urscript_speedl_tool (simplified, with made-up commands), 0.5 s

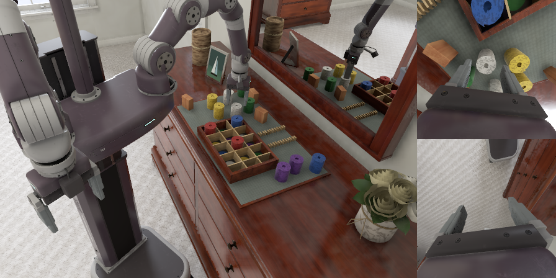R -257 516 381, 0 100 0, 65 0 76, 94. L 141 780 1163, 0 100 0, -98 0 22, 66. Base. Camera 877, 1 65 76, 100 -2 0

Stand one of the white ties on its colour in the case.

right: speedl(in_tool([0.000, 0.000, 0.000, 0.00, 0.00, 0.00]), a=5)
right: rq_move(0)
left: speedl(in_tool([-0.002, -0.001, 0.032, 0.00, 0.00, 0.00]), a=5)
left: rq_move(76)
set_base([0.000, 0.000, 0.000])
